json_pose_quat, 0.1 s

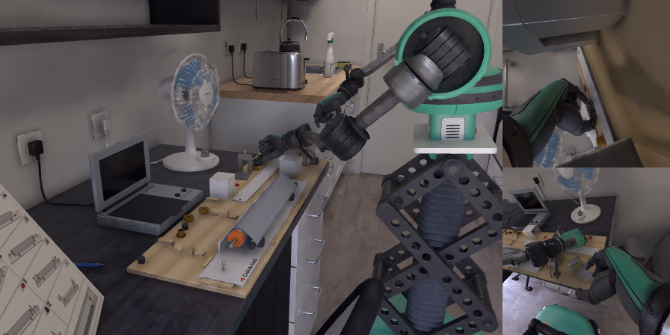R 363 -249 152, -14 69 -71, 98 1 -18, 28, tips 15 17 124, 16 77 126, 6 44 74, -10 41 66, -21 39 60. L 581 -123 26, 77 31 -55, -36 93 1, 21, tips 15 -21 124, 15 -72 125, 7 -43 71, -10 -40 64, -21 -39 57. Base. Camera 98 1270 511, 33 -89 -33, -94 -34 0
{"right": {"position": [0.363, -0.249, 0.152], "rotation": [0.322, -0.676, -0.632, -0.201], "gripper": 0.028, "thumb": [0.015, 0.017, 0.124], "index": [0.016, 0.077, 0.126], "middle": [0.006, 0.044, 0.074], "ring": [-0.010, 0.041, 0.066], "little": [-0.021, 0.039, 0.060]}, "left": {"position": [0.581, -0.123, 0.026], "rotation": [0.463, -0.161, 0.867, 0.090], "gripper": 0.021, "thumb": [0.015, -0.021, 0.124], "index": [0.015, -0.072, 0.125], "middle": [0.007, -0.043, 0.071], "ring": [-0.010, -0.040, 0.064], "little": [-0.021, -0.039, 0.057]}, "base": [0.000, 0.000, 0.000]}

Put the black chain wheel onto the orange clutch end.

{"left": {"position": [0.582, -0.123, 0.036], "gripper": 0.006, "thumb": [0.017, -0.043, 0.119], "index": [0.018, -0.051, 0.119], "middle": [0.007, -0.043, 0.068], "ring": [-0.010, -0.040, 0.061], "little": [-0.020, -0.040, 0.055]}}
